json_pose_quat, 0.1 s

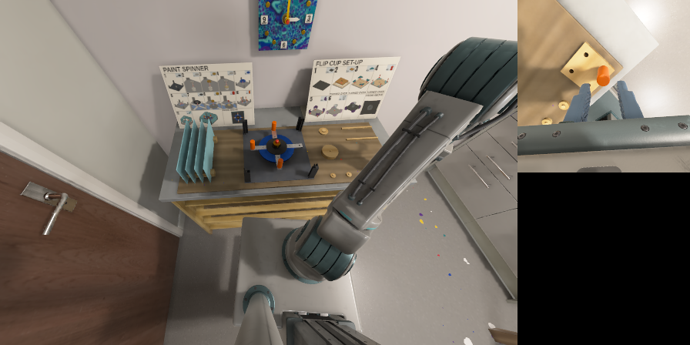R 403 -407 105, 0 0 -100, -56 -83 0, 35. Base. Camera -9 153 661, 51 3 -86, 5 -100 0
{"arm": {"position": [0.403, -0.407, 0.105], "rotation": [0.001, -0.957, 0.291, -0.002], "gripper": 0.035}, "base": [0.000, 0.000, 0.000]}

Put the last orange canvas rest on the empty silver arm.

{"arm": {"position": [0.403, -0.407, 0.100]}}
